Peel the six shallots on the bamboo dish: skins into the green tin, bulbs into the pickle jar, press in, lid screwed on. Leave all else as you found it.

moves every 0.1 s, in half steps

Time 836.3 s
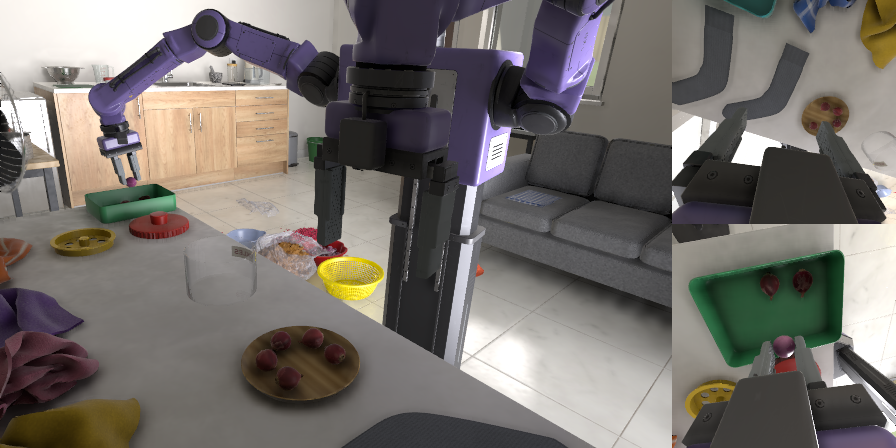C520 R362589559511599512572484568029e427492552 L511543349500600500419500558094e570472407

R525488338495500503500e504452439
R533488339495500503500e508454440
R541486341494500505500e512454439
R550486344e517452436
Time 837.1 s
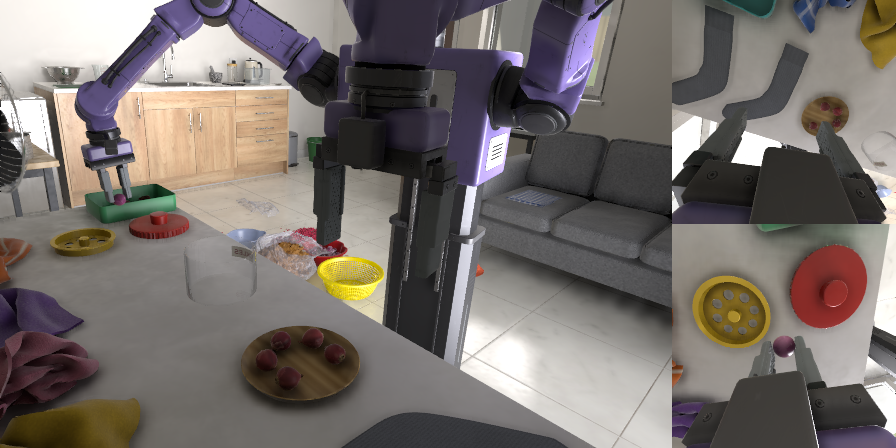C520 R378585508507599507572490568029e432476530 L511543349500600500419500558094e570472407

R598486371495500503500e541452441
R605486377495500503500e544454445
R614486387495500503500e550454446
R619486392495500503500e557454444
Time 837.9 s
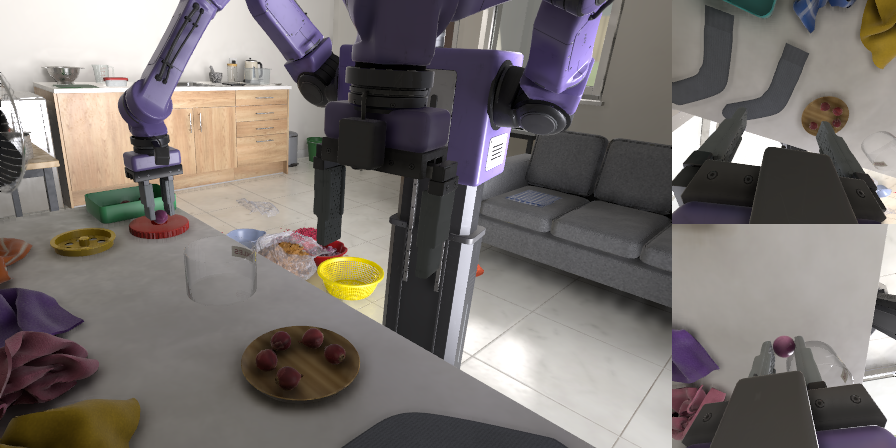C520 R417581472502600503573496569029e450461510 L511543349500600500419500558094e570472407

R641494422495500503500
R645500431495500503500
R640520440
R624548450498500501500
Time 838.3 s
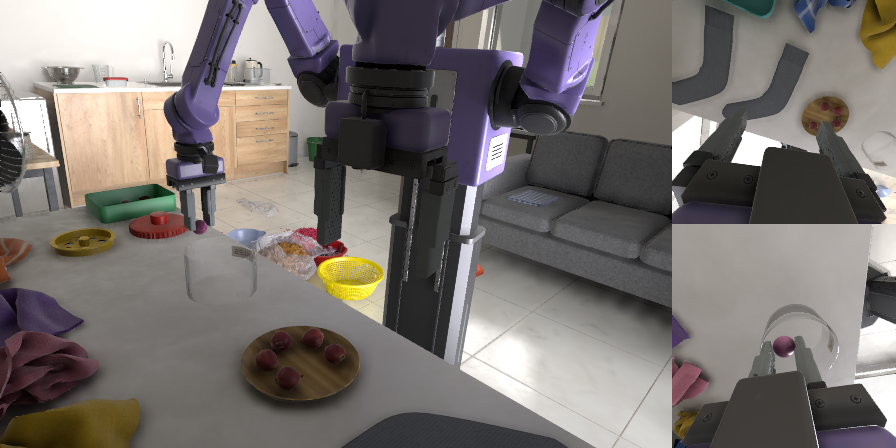C520 R440582461500600501573499569029e463457500 L511543349500600500419500558094e570472407

R583592467
R543624482
R514630494
R503612497
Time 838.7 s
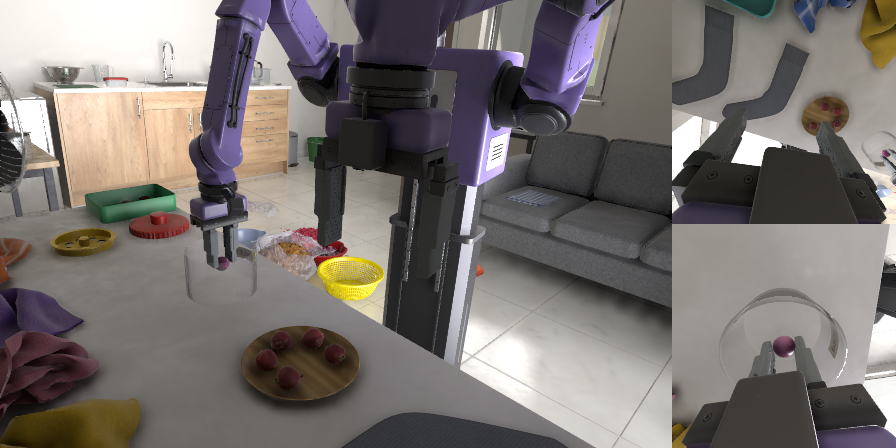C520 R448601457500600501573499569029e465466486 L511543349500600500419500558094e570472407

R498570499
R500534500498500501500
hold
hold
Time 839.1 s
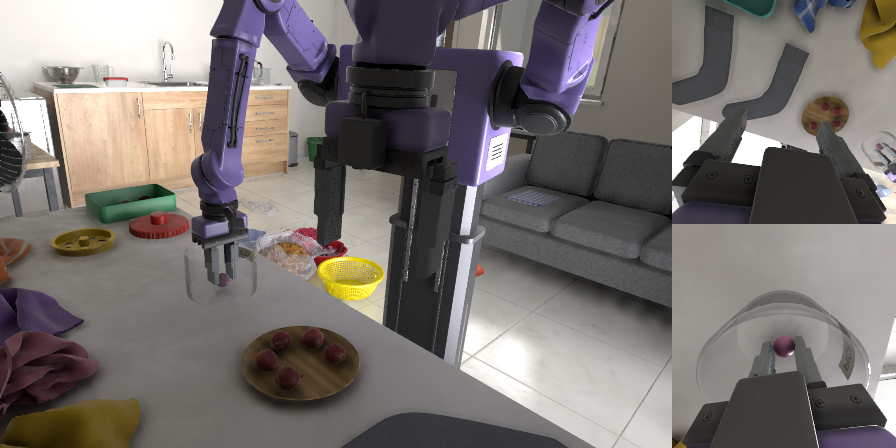C520 R449607457500600500573500569029e462473482 L511543349500600500419500558094e570472407

hold
hold
hold
R500498500500500500510
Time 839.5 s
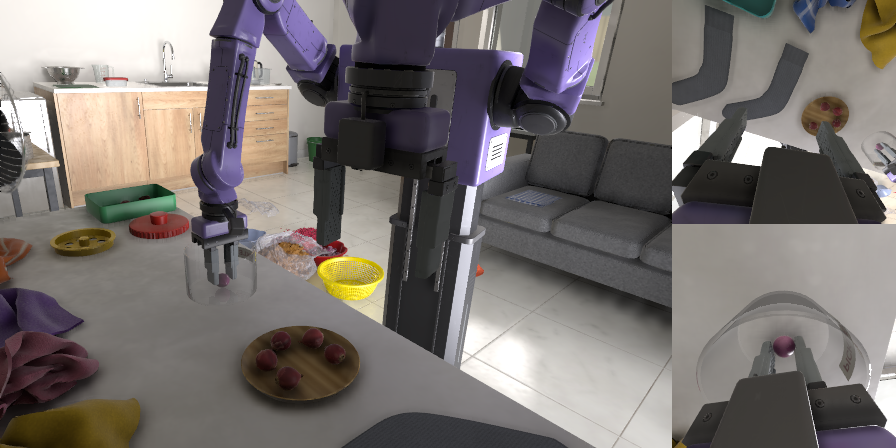C520 R448607457500600500573500569029e462473482 L511543349500600500419500558094e570472407

hold
hold
hold
R500492500
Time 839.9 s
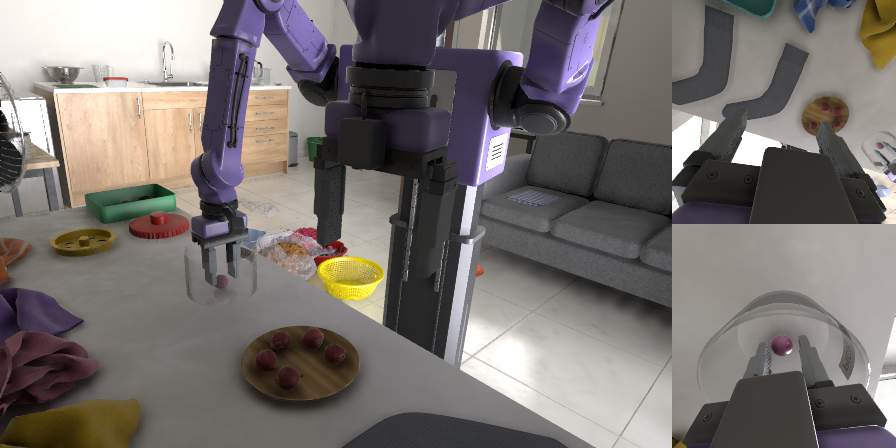C520 R448607457500600500573500569039e462473482 L511543349500600500419500558094e570472407

R500462500e503470524
R501424498500498500500
R506386495500490500500
R514372488501478498500
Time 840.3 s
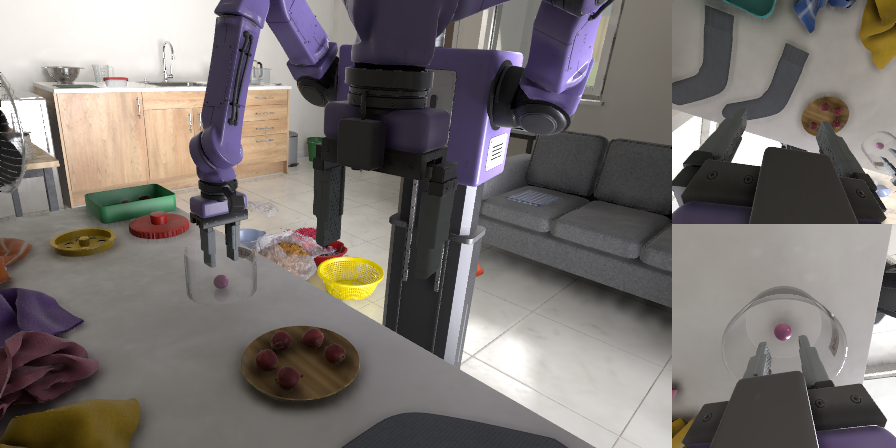C520 R449594457500600500571500571039e464466488 L511543349500600500419500558094e570472407

R529400475501456498500
R541442462502434499500
R550480453503420497500
R552496447503414497500
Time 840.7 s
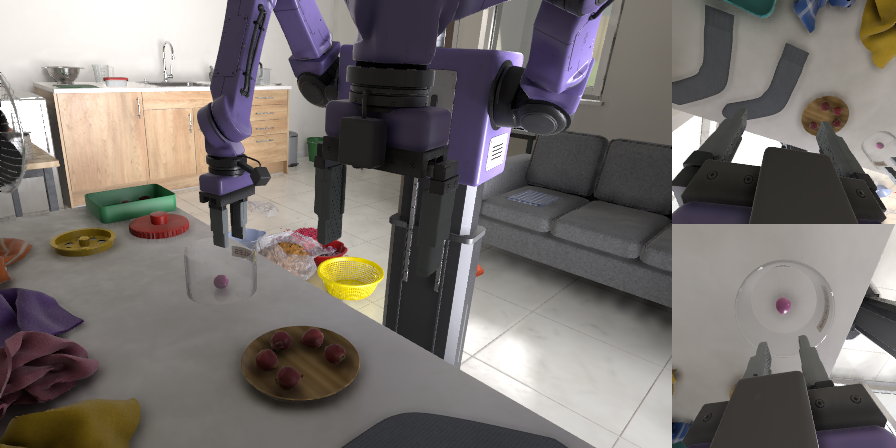C520 R455584451501600501541499591039e468458494 L511543349500600500419500558094e570472407

R554500446501412496500e481518486
R554498447501412496500
R555498450499412496500
R553500449500414494500
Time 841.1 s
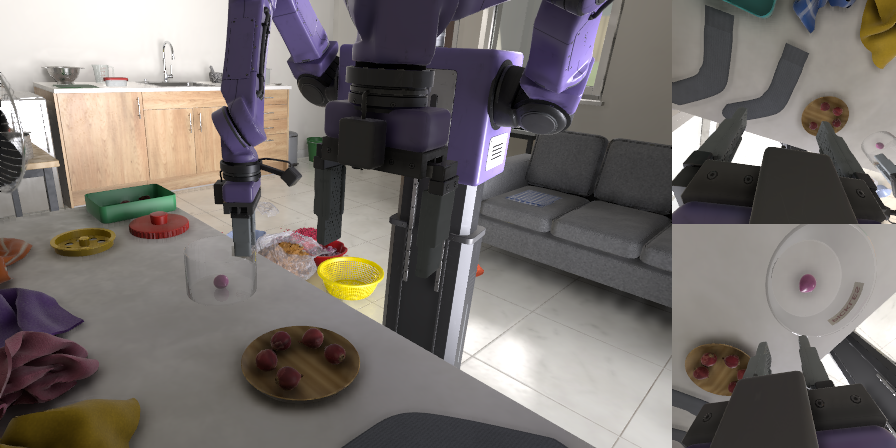C520 R464584442502600502492498600039e466461491 L511543349500600500419500558094e570472407

R554504447500414494500
R554506447500414494500
R554508447499414496500
R554510447497414495500e480544471
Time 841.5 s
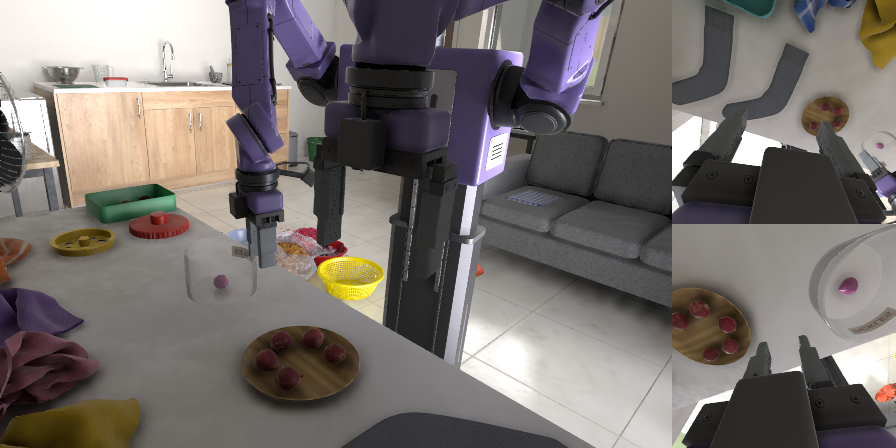C520 R473585433503600504445498584039e463467487 L511543349500600500419500558094e570472407

R554512447498414493500
R554512447498414493500
R553512449498412493500
R553512449498412493500
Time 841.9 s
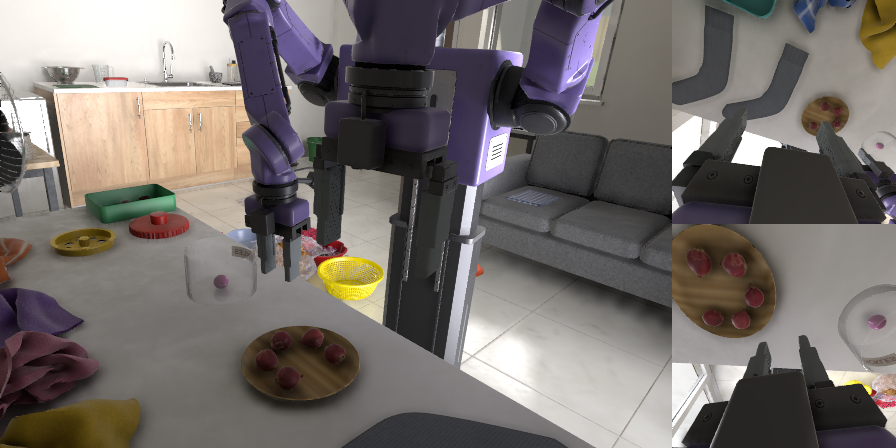C520 R482587425505600505412502547039e460475481 L511543349500600500419500558094e570472407

R556512448496414493500
R554514447496414493500
R554514447496414493500e500564465
R554514447497414491500
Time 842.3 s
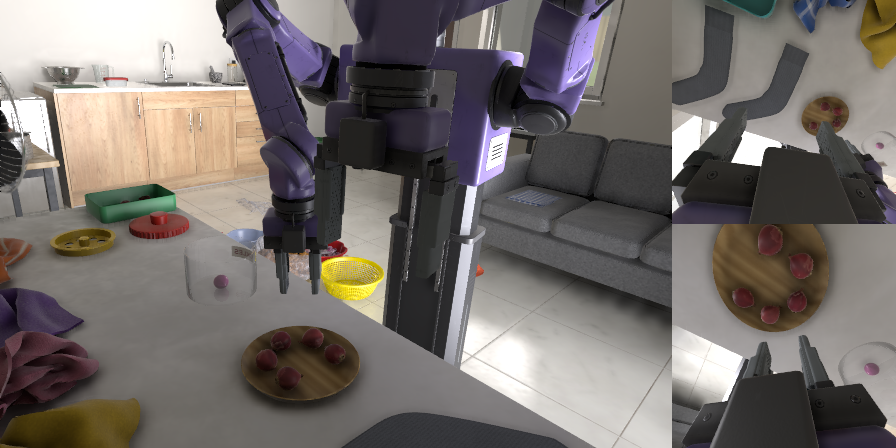C520 R491589416506600507400506499039e460484475 L511543349500600500419500558094e570472407

R554512447497414491500
R553512449495414490500
R553514449494414492500
R553520451494418492500
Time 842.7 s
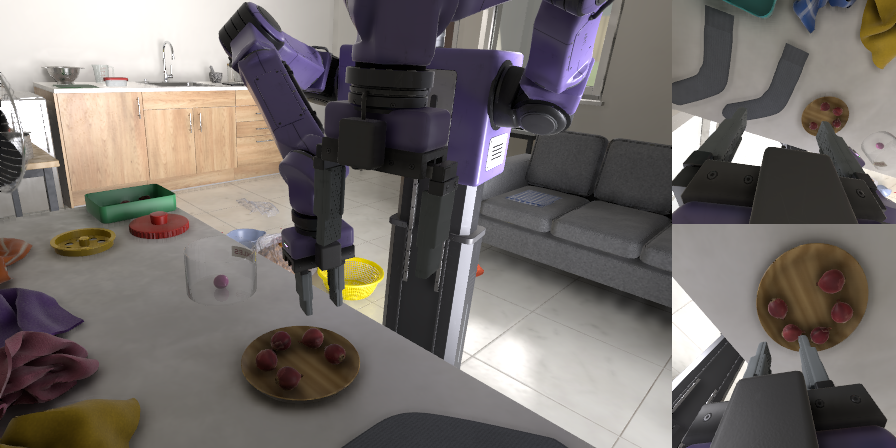C520 R499592407508599508413511451039e463495470 L511543349500600500419500558094e570472407

R541538460496432493500
R530550471495452494500e522570475
R517542484497472497500e512548487
R508524494
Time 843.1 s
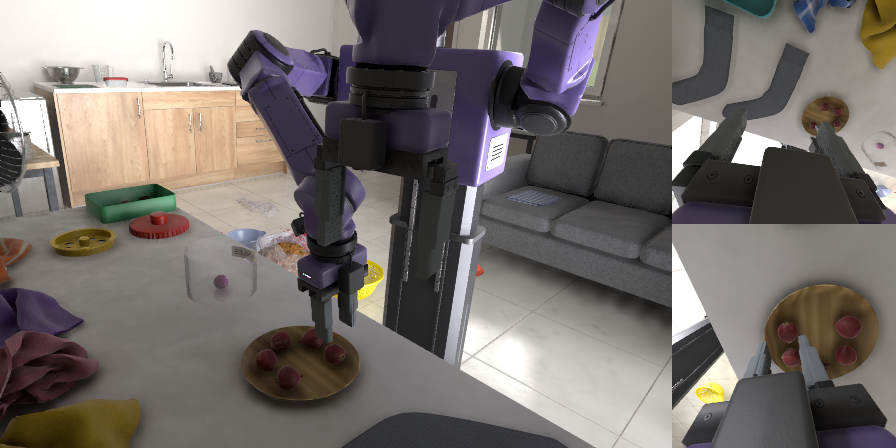C520 R504599403508599509430512429039e467506466 L511543349500600500419500558094e570472407

hold
hold
hold
R500502500
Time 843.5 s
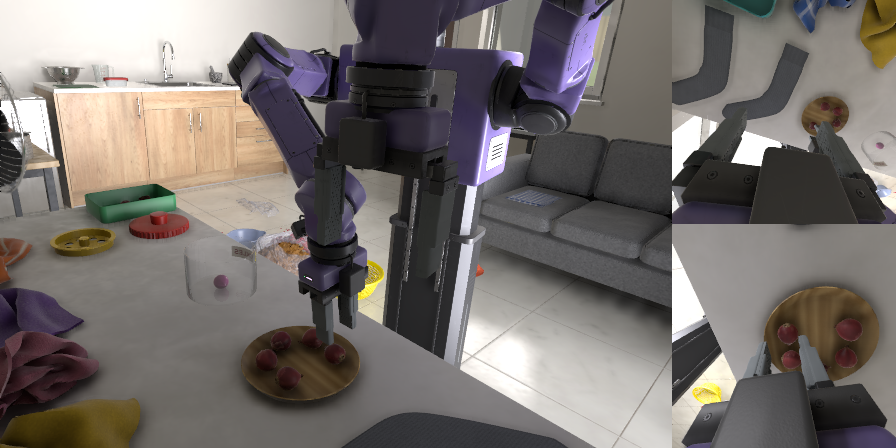C520 R505599403508599508431512429039e467507465 L511543349500600500419500558094e570472407

R500520500
R502540501500498500500
R501554502
R501556502
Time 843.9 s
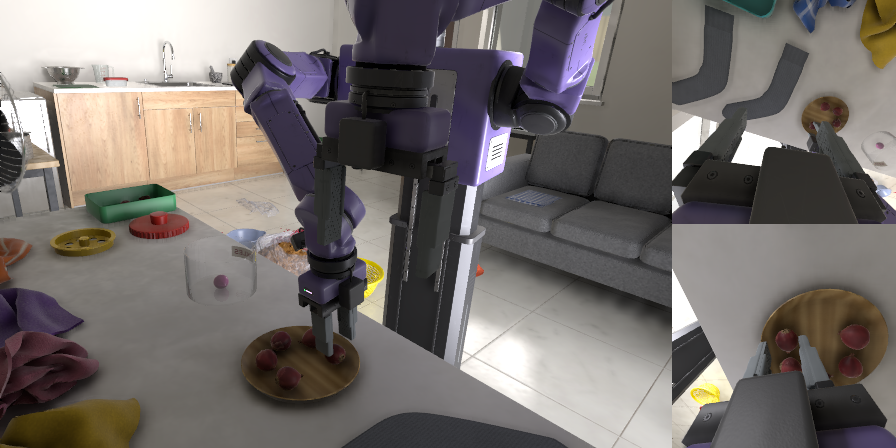C520 R505605403508599509431512428039e468510465 L511543349500600500419500558094e570472407

R502540501
hold
hold
hold
hold
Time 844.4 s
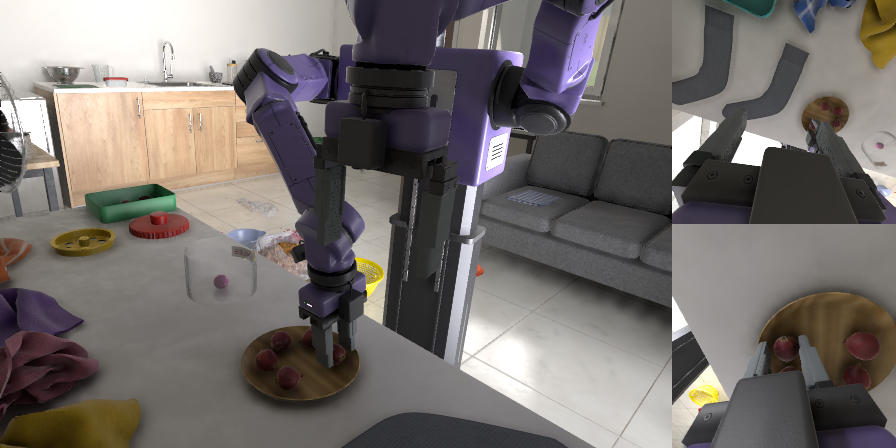C520 R505609403508599509431512428039e469513464 L511543349500600500419500558094e570472407

R500498500500500500497
hold
R499500502500500500497
hold
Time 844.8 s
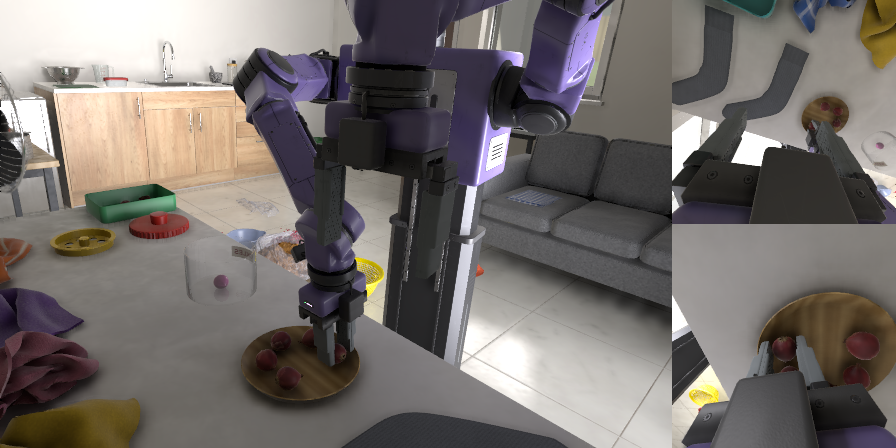C520 R505609403508599509431512428033e469513464 L511543349500600500419500558094e570472407

R499500502500500500497
hold
R500500500500500500497
hold
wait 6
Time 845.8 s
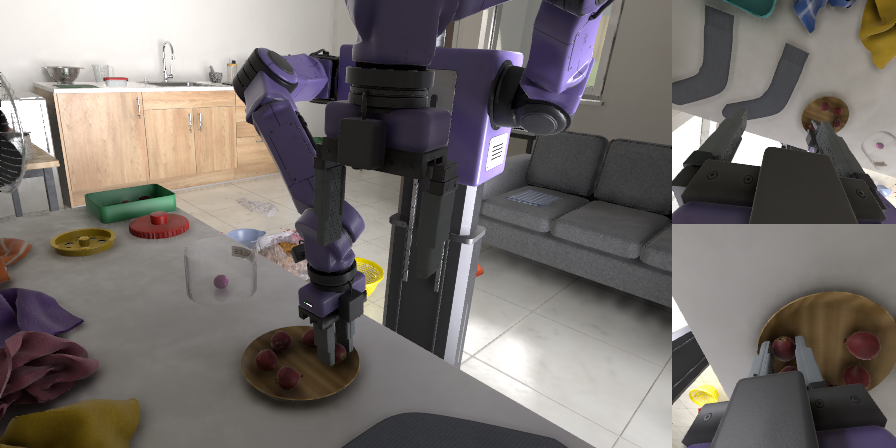C520 R505609403508599509431512428031e469513464 L511543349500600500419500558094e570472407

R500480500
R498444501
R478414512500510500500e465436519
R442402532501524502500e441414536
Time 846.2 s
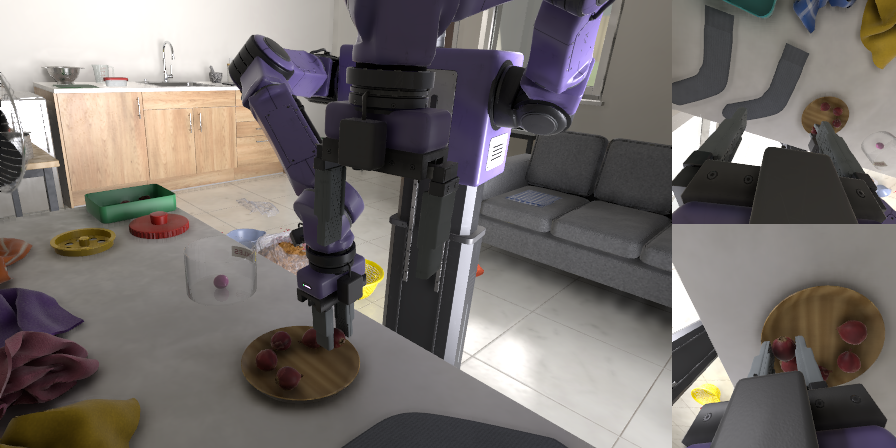C520 R503600404508599508430512430031e467508465 L511543349500600500419500558094e570472407

R404412554503540505500e420406557
R376428569502552507500e413406572
R361444579502560507500e414416582
R358454582502564507500e420424590
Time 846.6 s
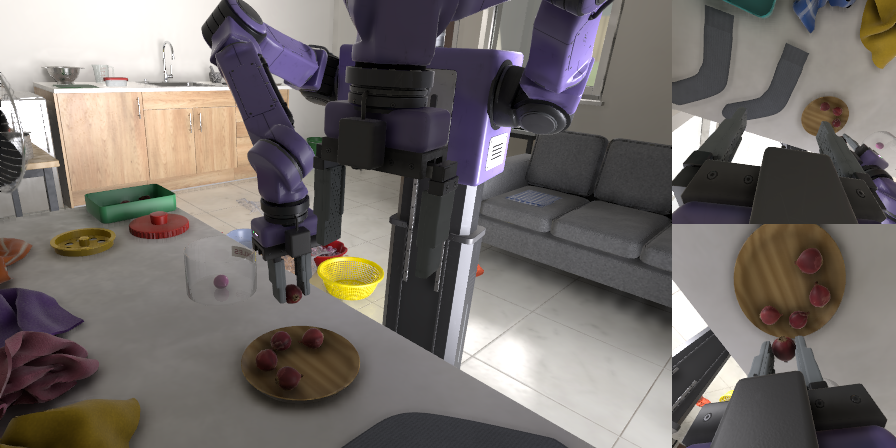C520 R484588414507600506412509453031e454492476 L511543349500600500419500558094e570472407

R355456583502564507500e429432595
R355458583502564507500e438440598
R356464588502564507500e446448601
R360474595502566507500e452454602
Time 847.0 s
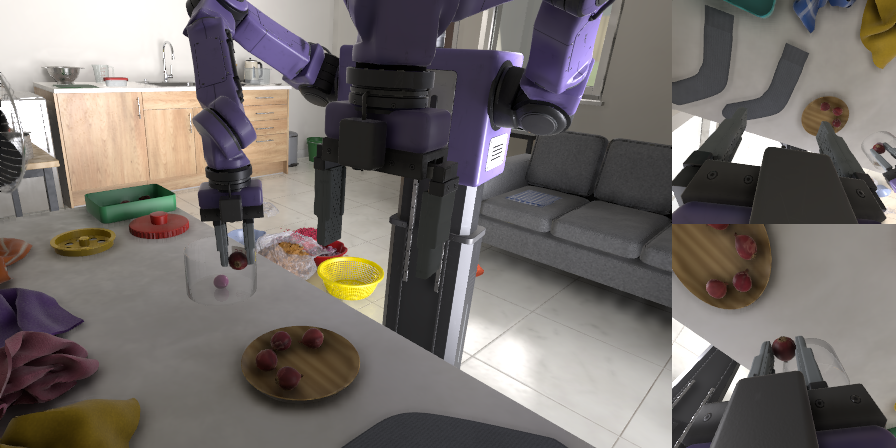C520 R460582428505600504401506487031e443482492 L511543349500600500419500558094e570472407

R364484603502568507500e457460606
R368492610502570507500e463468606
R370496615500570506500e469474608
R372500618500570506500e473480607
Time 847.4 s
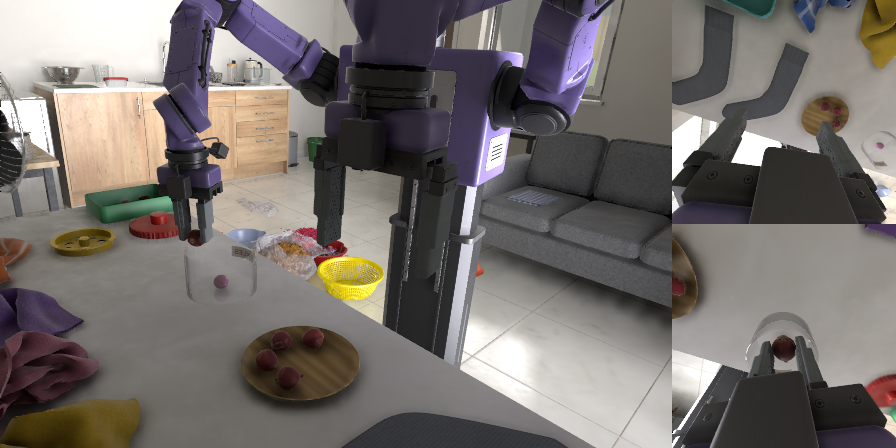C520 R438580446503600502403502526031e436476510 L511543349500600500419500558094e570472407

R374502618500570506500e478484604
R375504621500570506500e483490602
R380506624498570506500e490494601
R387510630498570506500e496498601
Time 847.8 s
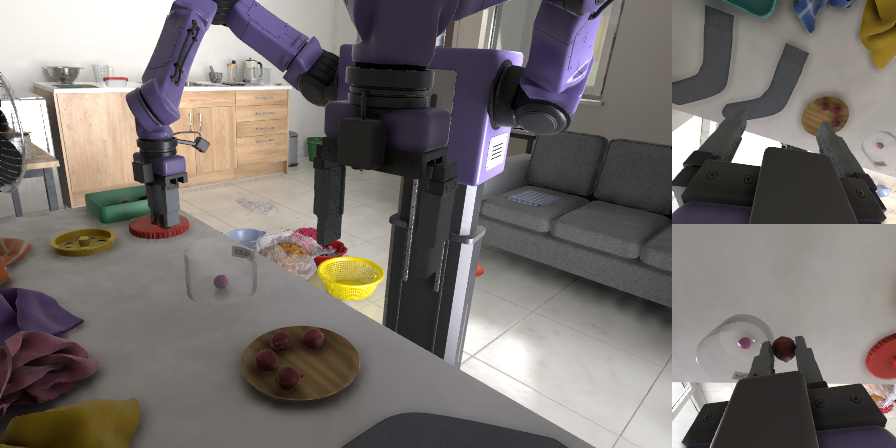C520 R418581465501600500421500561031e433474527 L511543349500600500419500558094e570472407

R394514635496572505500e502500597
R399516638497572503500e507500592
R404516642497572503500e511502587
R409516648497570503500
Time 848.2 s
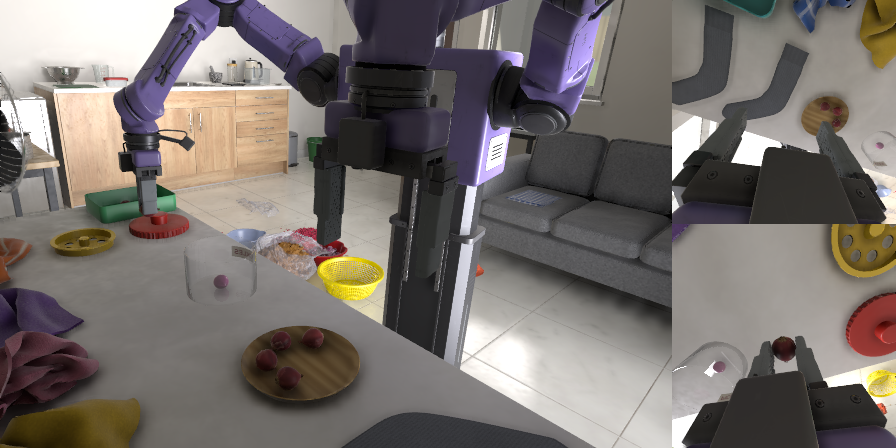C520 R402583487499600498451502587031e433474543 L511543349500600500419500558094e570472407

R414516649497570503500e520486550
R419516653498570501500e524472518
R421514656498570501500e521468494
R423514656497568503500e515476486
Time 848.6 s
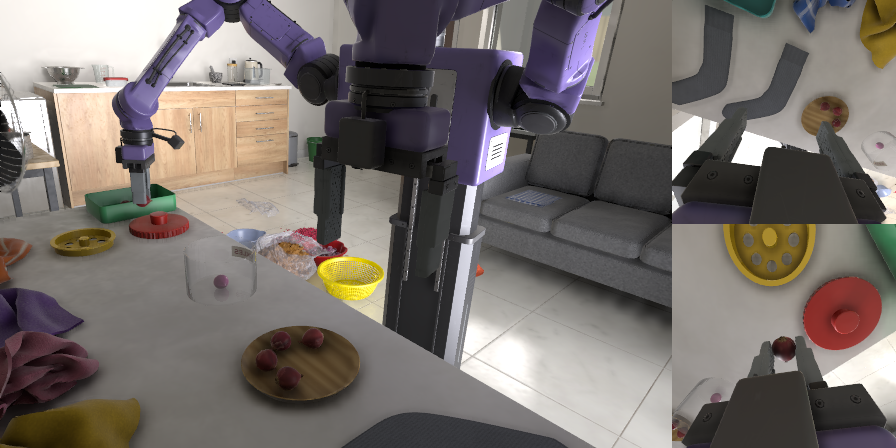C520 R389586512498600496489504599031e437471550 L511543349500600500419500558094e570472407

R427512657497568503500e506488487
R432512659495568503500e499500491
R438512661495566503500e491510495
R446512661493566502500e485520500
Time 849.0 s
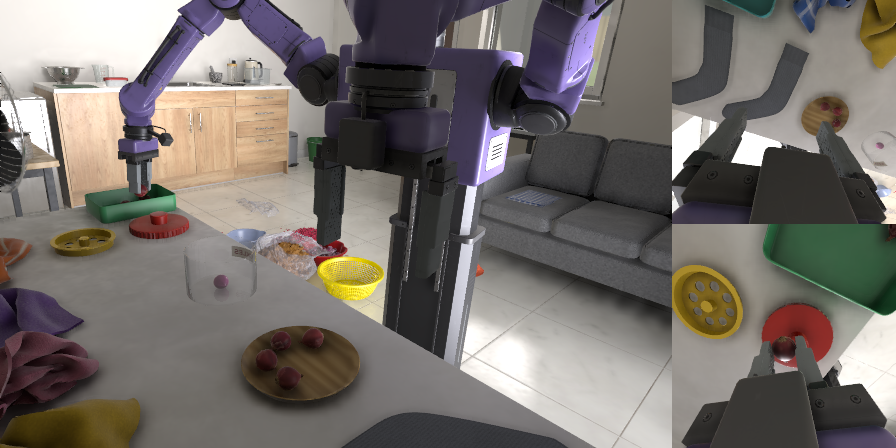C520 R378588538495600494527507596031e437471549 L511543349500600500419500558094e570472407

R453512661494564500500e479530502
R454512662494564500500e476540511
R456522658494562500500e472556529
R459540648494558500500e467576538
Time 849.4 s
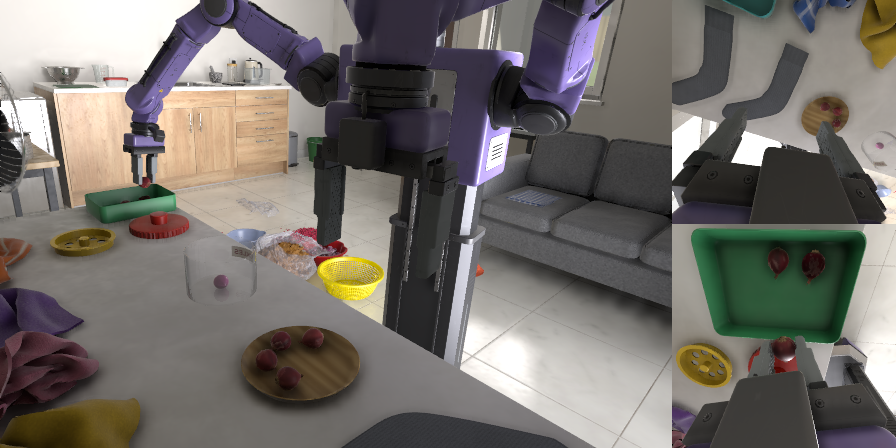C520 R370591565493599492559510580031e433477551 L511543349500600500419500558094e570472407

R469566620494546500500e467588540
R481590576498530501500e470590535
R491592535
R498578508
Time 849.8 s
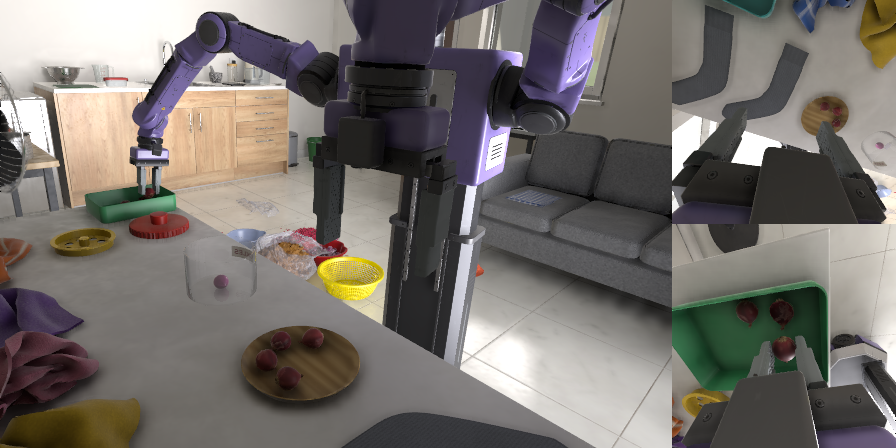C520 R367604577491599492572512568031e428491557 L511543350500600500419500558094e570472407

R501552498
R503526497500500500500
R502510499
hold
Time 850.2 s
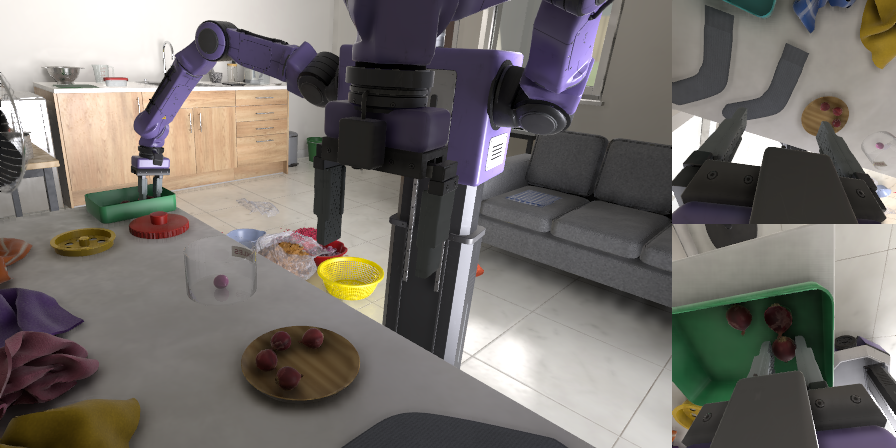C520 R367609577491599492572512568031e427496558 L511543349500600500419500558094e570472407

R500500500
hold
R500500500500500500505
hold
R500500500503500497500
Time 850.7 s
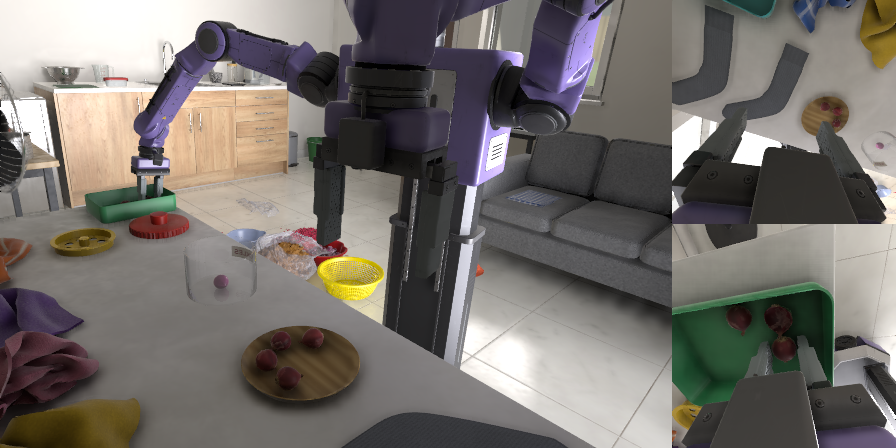C520 R367609577491599492572512568036e427496558 L511543349500600500419500558094e570472407

R499496496522500475500e485520473
R499490496541500454500e476546457
R498490499543500457500e477548458
R501492504e486532477
